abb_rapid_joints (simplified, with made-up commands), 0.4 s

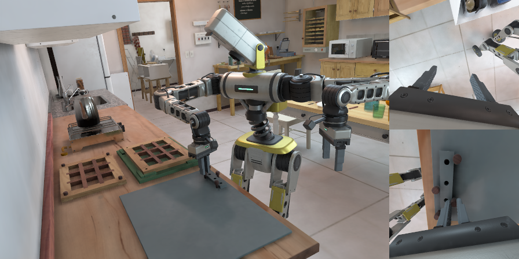R joints 87 16 -97 95 86 -82 -6, 414 -7 42, 0 0 -100, 100 -8 0, 14. L joints 80 101 -74 126 -85 94 -25, 280 417 133, 0 0 -100, -76 -65 0, 80. Torso joints 453. Base. Camera 1136 668 544, -68 -66 -32, -67 73 -10
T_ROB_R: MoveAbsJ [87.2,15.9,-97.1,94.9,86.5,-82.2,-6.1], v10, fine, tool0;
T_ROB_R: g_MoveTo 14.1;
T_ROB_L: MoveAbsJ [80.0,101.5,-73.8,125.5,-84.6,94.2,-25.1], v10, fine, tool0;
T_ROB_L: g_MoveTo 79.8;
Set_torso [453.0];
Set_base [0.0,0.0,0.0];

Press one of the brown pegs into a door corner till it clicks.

T_ROB_R: MoveAbsJ [89.2,16.0,-97.5,95.1,88.4,-82.2,-6.2], v20, fine, tool0;
T_ROB_R: g_MoveTo 0.0;
T_ROB_L: MoveAbsJ [80.0,101.5,-73.7,125.6,-84.5,94.2,-25.1], v10, fine, tool0;
